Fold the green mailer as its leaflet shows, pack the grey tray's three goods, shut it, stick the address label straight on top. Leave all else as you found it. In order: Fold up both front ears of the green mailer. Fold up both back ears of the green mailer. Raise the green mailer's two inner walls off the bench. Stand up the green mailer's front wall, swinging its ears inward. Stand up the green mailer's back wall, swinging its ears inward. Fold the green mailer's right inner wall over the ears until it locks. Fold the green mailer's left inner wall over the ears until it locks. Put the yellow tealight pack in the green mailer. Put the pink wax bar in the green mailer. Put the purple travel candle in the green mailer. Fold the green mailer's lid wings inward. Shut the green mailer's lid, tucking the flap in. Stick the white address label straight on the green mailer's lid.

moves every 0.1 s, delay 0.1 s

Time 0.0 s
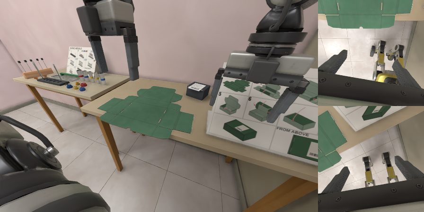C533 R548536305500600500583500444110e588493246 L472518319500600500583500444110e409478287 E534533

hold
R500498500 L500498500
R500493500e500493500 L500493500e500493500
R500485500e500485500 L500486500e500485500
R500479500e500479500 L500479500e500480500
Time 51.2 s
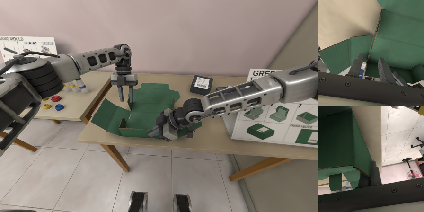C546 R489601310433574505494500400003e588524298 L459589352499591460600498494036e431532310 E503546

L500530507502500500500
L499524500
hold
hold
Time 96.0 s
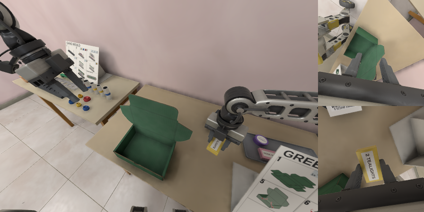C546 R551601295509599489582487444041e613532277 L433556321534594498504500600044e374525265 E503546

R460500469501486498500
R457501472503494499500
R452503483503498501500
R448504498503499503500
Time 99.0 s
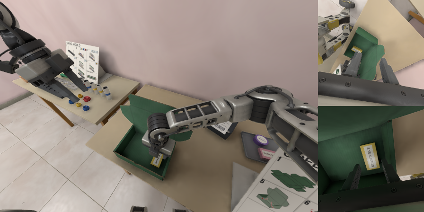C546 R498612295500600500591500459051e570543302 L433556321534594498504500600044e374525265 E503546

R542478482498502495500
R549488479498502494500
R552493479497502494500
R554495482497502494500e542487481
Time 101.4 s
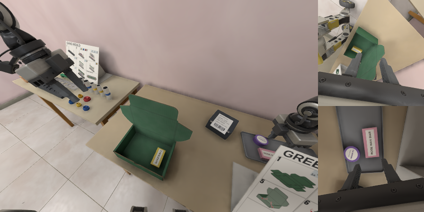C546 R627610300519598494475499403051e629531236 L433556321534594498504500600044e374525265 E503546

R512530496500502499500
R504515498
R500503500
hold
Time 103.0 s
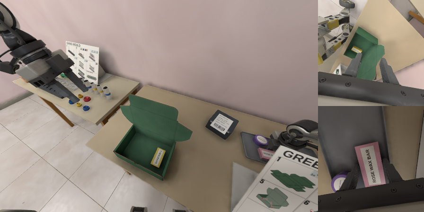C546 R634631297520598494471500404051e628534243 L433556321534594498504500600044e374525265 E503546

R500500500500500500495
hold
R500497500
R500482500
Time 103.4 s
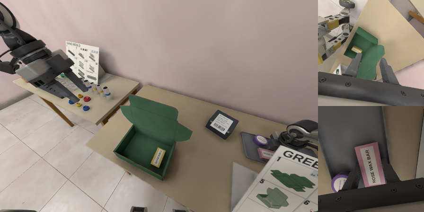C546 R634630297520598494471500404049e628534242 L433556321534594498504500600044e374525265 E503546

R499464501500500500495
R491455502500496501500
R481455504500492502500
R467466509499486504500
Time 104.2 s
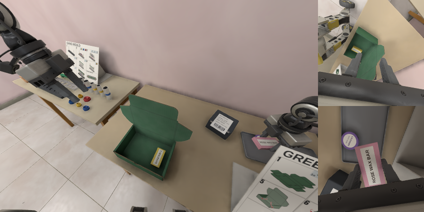C546 R609606304512599499509498400049e628530240 L433556321534594498504500600044e374525265 E503546

R445490513499477506500
R446490511499477506500e495497529
R446491507498476505500
R446493499496475504500
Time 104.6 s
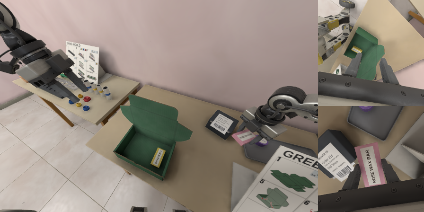C546 R585602308504600500544498410049e626530252 L433556321534594498504500600044e374525265 E503546

R446496491495473502500
R449498484494473500500
R451500478494473498500
R452501474494476497500
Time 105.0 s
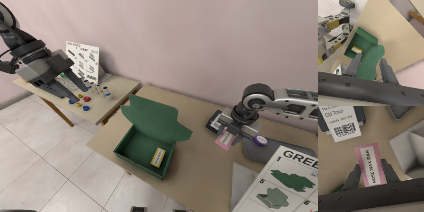C546 R560601300506600492579490439049e619531267 L433556321534594498504500600044e374525265 E503546

R454501472495480497500e474501539
R457500469498486497500
R458500467501492497500
R456501471503496498500
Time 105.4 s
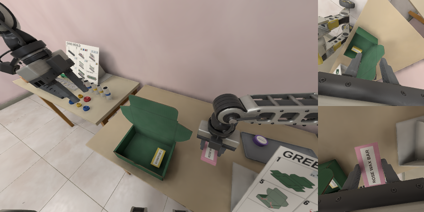C546 R543602288512599492588485454049e607533284 L433557321534594498504500600044e374525265 E503546

R453501480504498499500
R450502495505499500500
R448503509505499501500
R448503518505499501500
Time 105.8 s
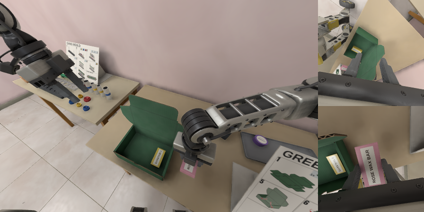C546 R522602285513599499589488455049e585537298 L433557321534594498504500600044e374525265 E503546

R449503522506498501500
R449503524506498502500e452500513
R449503524506498502500
R449503524506498502500
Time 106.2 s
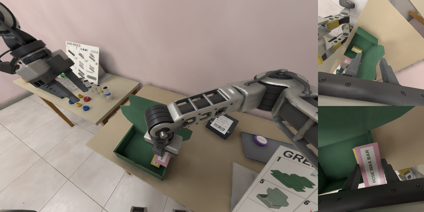C546 R500603295512599507590492457049e563537304 L433556321534594498504500600044e374525265 E503546

R449502524506498502500
R449503524506498502500
R452506523506498502500
R463520519505499502500
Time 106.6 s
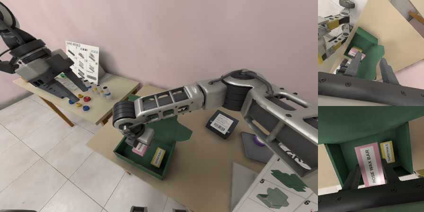C546 R476606305509598517591498459049e543538304 L433556321534594498504500600044e375525265 E503546

R476536513504499501500
R489548507
R497551503
R501541502
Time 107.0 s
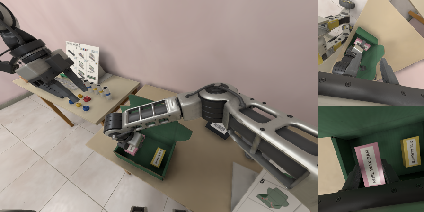C546 R471626308509598519591500459049e535548300 L433556321534594498504500600044e374525265 E503546

R502527501
R501513501
R501504500
hold
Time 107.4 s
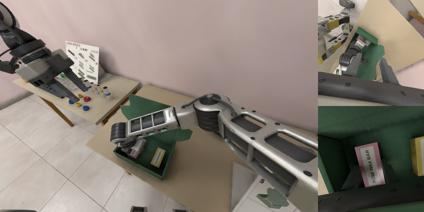C546 R471631308509598519591500459049e534552299 L433556321534594498504500600044e374525265 E503546

hold
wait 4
R501500501
hold
hold
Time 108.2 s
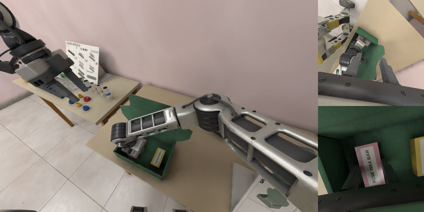C546 R472631308509598519591500459049e535552299 L433556321534594498504500600044e374525265 E503546

hold
R499500500500500500510
hold
R500500499
hold
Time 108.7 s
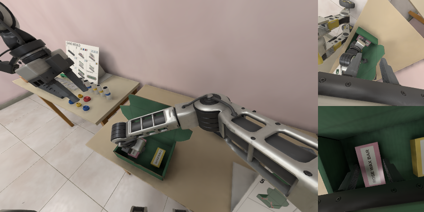C546 R471631308509598519591500459059e534552299 L433556321534594498504500600044e374525265 E503546

R501490500
R500473500
R500459500
R501451500
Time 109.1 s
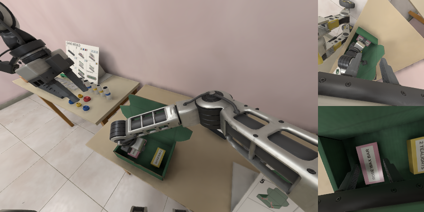C546 R472621308508598520591500459059e536546301 L433556321534594498504500600044e374525265 E503546

R511454496499501500500
R526465488497501499500
R539478483495501499500
R546490479494502499500e542497504
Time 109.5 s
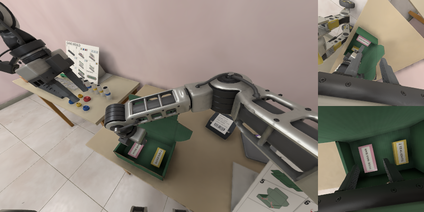C546 R479606304509598517591499459059e547537305 L433556321535594498504500600044e375525265 E503546

R549496478494502498500e544501501
R549498477494501498500
R550498477494502498500
R550498477494502498500
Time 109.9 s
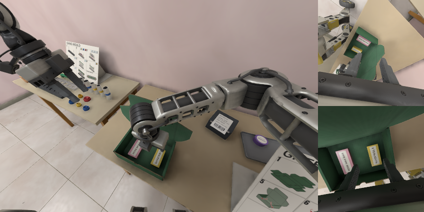C546 R503603294511599507590493457059e566537304 L433556321535594498504500600044e374525265 E503546

R550498477494502498500
R550498477494502499500
R551497481494501499500
R552497487493501499500
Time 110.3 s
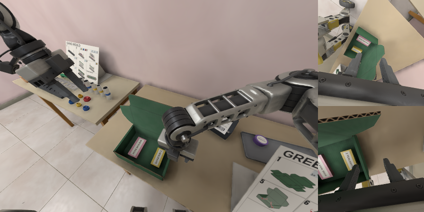C546 R522602286512599500589489455059e588535297 L433556321535594498504500600044e374525265 E503546

R550498499494501499500
R547499514495501501500
R544500525496502502500
R541500532498504502500
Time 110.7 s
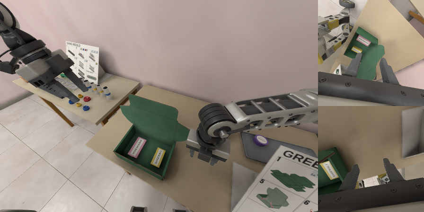C546 R543601288511599492588486455059e609532282 L433556321535594498504500600044e374525265 E503546

R541499532500506502500
R543499530503508503500
R546500527505510504500
R547500524505512503500
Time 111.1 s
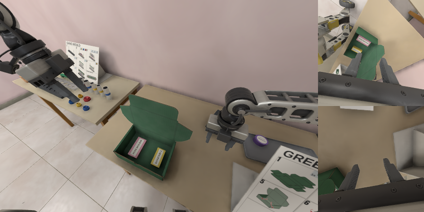C546 R564601302505600493583492444059e620531267 L433556321535594498504500600044e374525265 E503546

R548500522505513503500
R548501520505512502500
R550503516504512501500
R551504513502512501500
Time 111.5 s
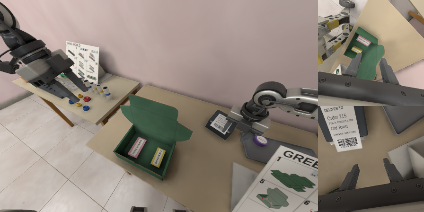C546 R582601310501600499573499431059e625530254 L433556321535594498504500600044e374525265 E503546

R552505510501512501500
R552506509501511500500e504497488
R552506508500511499500
R552506509500511499500
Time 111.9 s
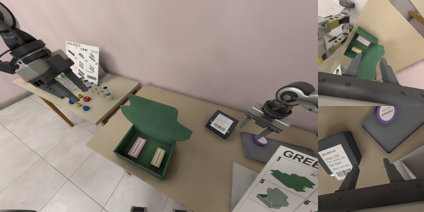C546 R605604315499600500559501419059e627530248 L433556321534594498504500600044e374525265 E503546

R551510508500511500500
R550514507500510500500
R541521504500508499500
R527530500
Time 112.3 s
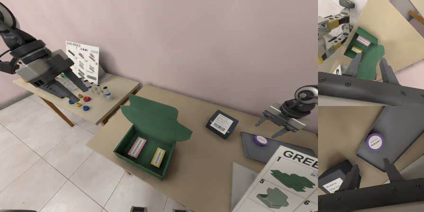C546 R627609318499600500546500411059e626532250 L433556321534594498504500600044e374525265 E503546

R514527498
R506514499
R501503500501501500500
hold
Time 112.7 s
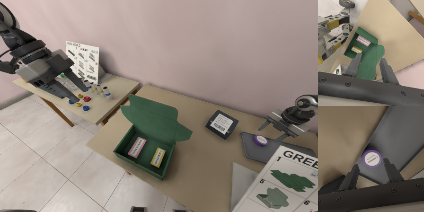C546 R633617317500600500544500410059e626534251 L433556321534594498504500600044e374525265 E503546

hold
hold
R500512500500500500517
R500524499
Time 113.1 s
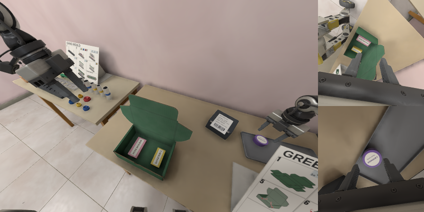C546 R632618317500600501543501410059e626534252 L433556321534594498504500600044e374525265 E503546

R500529498
R500527499
R500516499
R500505500
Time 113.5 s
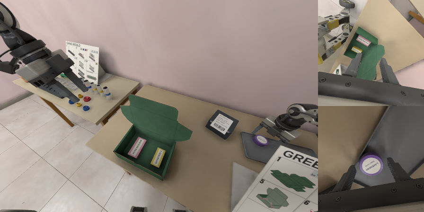C546 R632630317500600500544501410076e624538255 L433556321534594498504500600044e374525265 E503546

hold
R500500500
R500500500500500500495
hold
R500500500500500500495
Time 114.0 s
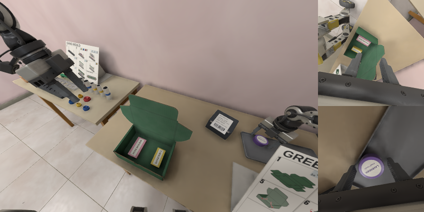C546 R633630317500600501544501410071e624538255 L433556321534594498504500600044e374525265 E503546

hold
R500500500500500500495
hold
R500500500500500500495
